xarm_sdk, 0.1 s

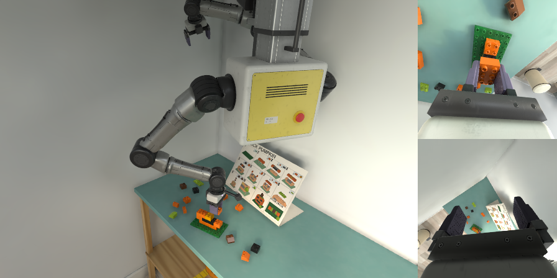R 548 118 806, 45 -27 -85, -2 -95 30, 94. L 81 165 113, 0 0 -100, -67 74 0, 31. Base. Camera -818 513 947, 85 -29 -44, -31 -95 2
right.set_servo_cartesian([547.8, 118.1, 805.8, 160.6, -25.9, 7.6])
right.set_gripper_position(850)
left.set_servo_cartesian([81.2, 165.2, 112.7, -180.0, 0.1, -137.6])
left.set_gripper_position(278)
base.move(0.0, 0.0, 0.0)

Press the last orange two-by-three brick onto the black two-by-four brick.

right.set_servo_cartesian([548.1, 118.1, 806.1, 160.6, -25.9, 7.6])
left.set_servo_cartesian([69.9, 161.5, 99.6, -179.9, 0.2, -139.2])
left.set_gripper_position(0)
base.move(-0.1, -0.1, 0.0)
